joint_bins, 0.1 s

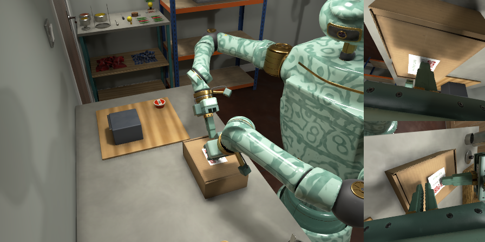R joints 106 79 -101 132 122 -58 -107, 404 -201 957, 15 62 -77, 16 75 64, 6. L joints 94 12 -86 95 -107 71 -41, 447 -118 943, -7 -55 -83, 98 -19 4, 0. Torso joints 261. Base. Camera 857 437 1575, -38 -72 -58, -87 49 -4

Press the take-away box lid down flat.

126 128 128 123 135 127 119 19 134 124 126 126 128 134 129 0 128 128 128 128
